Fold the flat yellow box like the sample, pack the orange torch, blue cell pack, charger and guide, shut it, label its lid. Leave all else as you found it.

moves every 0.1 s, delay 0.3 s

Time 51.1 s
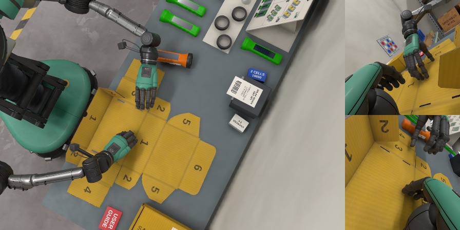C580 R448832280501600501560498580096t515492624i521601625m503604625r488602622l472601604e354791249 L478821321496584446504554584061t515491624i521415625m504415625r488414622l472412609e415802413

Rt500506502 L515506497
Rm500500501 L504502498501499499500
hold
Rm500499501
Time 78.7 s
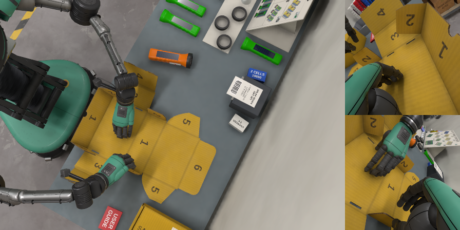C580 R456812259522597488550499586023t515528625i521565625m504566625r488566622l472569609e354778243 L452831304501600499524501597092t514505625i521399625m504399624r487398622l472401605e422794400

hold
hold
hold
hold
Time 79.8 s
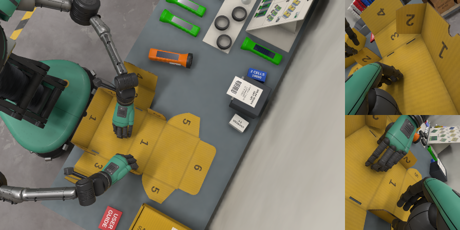C580 R456812259522597487550500586023t515528625i521565625m504566625r488566622l472569609e354778243 L452831304501600499524501597092t514506625i521399625m504399624r487398622l472401605e422794400

R501532500t500502500i500498500m500498500r500498500l500498500 L501521504
R503519499t500506498i500496499m500498499r500498500l500498500 L501522504
R502510499t501516494i500491497m500495498
Rt500501500i500499500m500499500
Rt501507498i500497499m500498500
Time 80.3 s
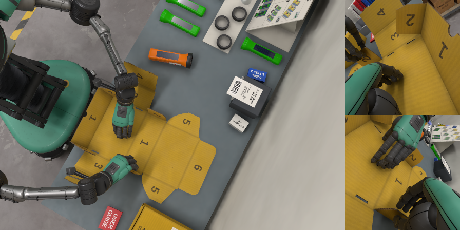C580 R456821259522597488550499586013t516534624i521561625m504563625r488563622l472565609e354782244 L452831304501600499524501597092t514506624i521399626m504399624r487398622l472401605e422794400

R503502500t501509497i500494498m500498500r500495500l500495500
Rt503524488i499486494m501493497
R502502500t504528484i499483492m501491496
R499500501t504528484r501493497
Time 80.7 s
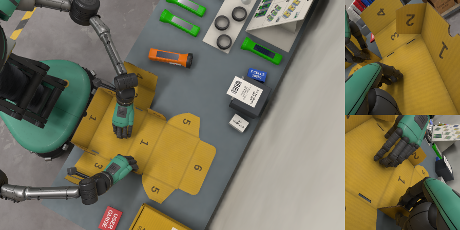C580 R456823259522597487550499586001t516542622i521556624m504559624r488560622l472562609e353782244 L452831304501600499523501597092t514506624i521400626m504400624r487398622l472401605e422794400

R496498504500500500500i500482492r501492497l501497499
R491497507499500499500t505528484m500492497
R488498509499501498500t505530483i501482492m500492497r500494498
R485499511t506531482i501482492l500499500
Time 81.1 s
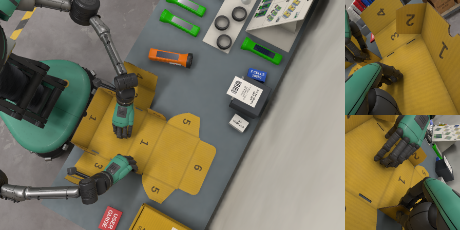C580 R455822259523597487550500587000t515543621i519555623m505557623r488558622l472559609e352783243 L452831304501600499524501597092t514507624i521400626m504400624r487398622l472401605e422794400

R484501511500500499500
R485503511500500499500
R487505509e486501492
R492505507t510533481i500482491m500492497r501495498l500498500
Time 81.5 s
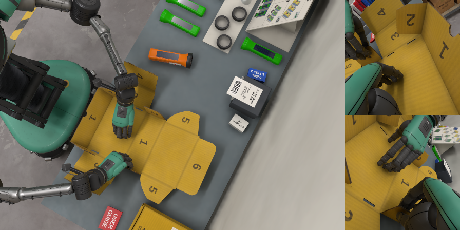C580 R450821263526595485550499587000t513542622i519554624m504556623r487557622l472558609e346784239 L452831304501600499524501597092t515507624i521400626m504400624r487398622l472401605e422794400

R496504504
hold
Ri499481491m500493497l499497499
hold
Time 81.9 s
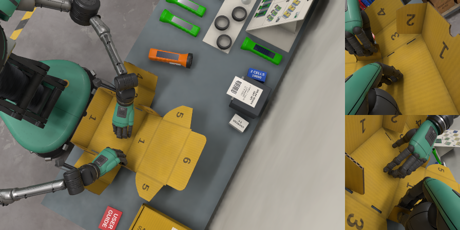C580 R447822265528595485550499586000t512543622i520554624m504556624r487557621l472558609e342784238 L452831304501600499524501597092t514507624i521400626m504400624r487398622l472401605e422794400

R497504502500500501500
R494506504t512533480r501496499
R490509505500501500500
R487513507500501500500
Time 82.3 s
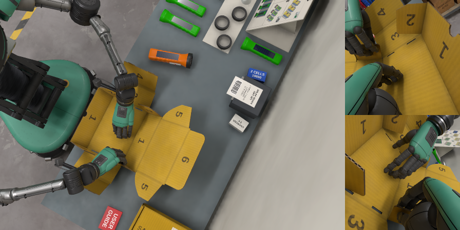C580 R446822265528595485550499586000t512543622i521554624m504556624r487557621l472558609e342785237 L452831304501600499524501597092t514507624i521400626m504400624r487398622l472401605e422794400

R486516507500501500500
R488517506500500500500
R492520506500500500500
R496524506499499500500
